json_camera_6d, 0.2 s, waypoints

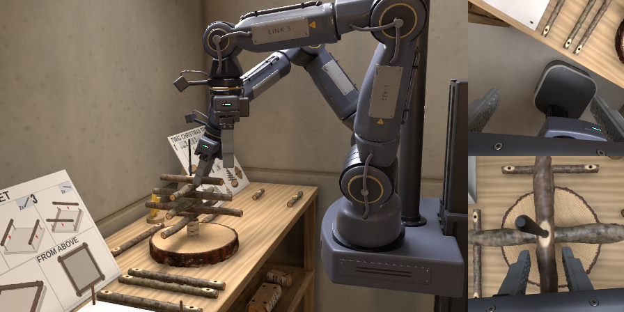R -91 60 1335, -33 90 27, 32 -17 93, 38. L -13 -2 976, 3 98 20, -4 -20 98, 110. Base. Camera 535, -2 -98 -20
{"right": {"position": [-0.091, 0.060, 1.335], "rotation": [-0.889, -0.397, 0.229, 0.316, -0.167, 0.934], "gripper": 0.038}, "left": {"position": [-0.013, -0.002, 0.976], "rotation": [-0.999, 0.033, -0.037, -0.043, -0.198, 0.979], "gripper": 0.110}, "base": [0.000, 0.000, 0.000]}

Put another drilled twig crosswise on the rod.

{"right": {"position": [-0.081, 0.041, 1.331], "rotation": [-0.888, -0.399, 0.230, 0.316, -0.167, 0.934], "gripper": 0.038}, "left": {"position": [-0.013, -0.002, 0.976], "rotation": [-0.999, 0.033, -0.037, -0.043, -0.197, 0.979], "gripper": 0.110}, "base": [0.001, 0.000, 0.000]}
